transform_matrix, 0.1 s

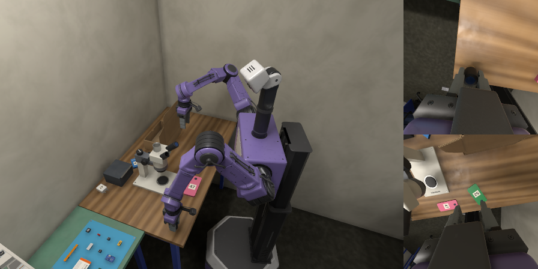R 409 -239 287, 1 0 -100, -29 -96 0, 45. L 407 243 60, 1 0 -100, -28 -96 -1, 30. Base. Camera 262 822 1084, 4 -77 -63, -100 -6 2
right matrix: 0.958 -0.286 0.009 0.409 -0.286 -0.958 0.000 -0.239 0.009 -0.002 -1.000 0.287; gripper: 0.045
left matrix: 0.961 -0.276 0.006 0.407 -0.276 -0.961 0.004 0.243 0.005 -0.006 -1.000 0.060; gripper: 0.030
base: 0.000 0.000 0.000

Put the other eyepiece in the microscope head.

right matrix: 0.958 -0.286 0.010 0.409 -0.286 -0.958 0.000 -0.239 0.009 -0.002 -1.000 0.287
left matrix: 0.961 -0.278 0.005 0.400 -0.278 -0.961 0.004 0.223 0.003 -0.006 -1.000 0.118; gripper: 0.021
